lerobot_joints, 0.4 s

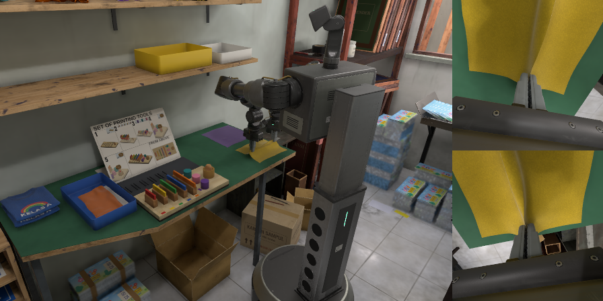R joints 84 13 -122 84 -56 -2 58, 522 -144 39, 0 0 -100, 97 23 0, 3. L joints 82 3 -118 87 -61 -7 -82, 475 52 40, 1 0 -100, -97 -23 -1, 2. Torso joints 822. Base. Camera -882 1077 895, 76 -47 -46, -52 -85 2
{"right_j1.pos": 84.4, "right_j2.pos": 13.3, "right_j3.pos": -121.9, "right_j4.pos": 84.2, "right_j5.pos": -56.2, "right_j6.pos": -2.1, "right_j7.pos": 58.2, "right_grip.pos": 2, "left_j1.pos": 81.8, "left_j2.pos": 3.2, "left_j3.pos": -117.8, "left_j4.pos": 86.9, "left_j5.pos": -61.3, "left_j6.pos": -7.1, "left_j7.pos": -82.5, "left_grip.pos": 2, "t1.pos": 822.4, "forward.pos": 0.0, "left.pos": 0.0, "turn_left.pos": 0.0}

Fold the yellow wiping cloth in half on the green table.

{"right_j1.pos": 88.4, "right_j2.pos": 13.3, "right_j3.pos": -119.8, "right_j4.pos": 85.4, "right_j5.pos": -59.6, "right_j6.pos": 0.8, "right_j7.pos": 58.9, "right_grip.pos": 4, "left_j1.pos": 86.0, "left_j2.pos": 4.6, "left_j3.pos": -115.6, "left_j4.pos": 88.9, "left_j5.pos": -64.0, "left_j6.pos": -3.9, "left_j7.pos": -81.7, "left_grip.pos": 0, "t1.pos": 822.5, "forward.pos": 0.0, "left.pos": 0.0, "turn_left.pos": 0.0}
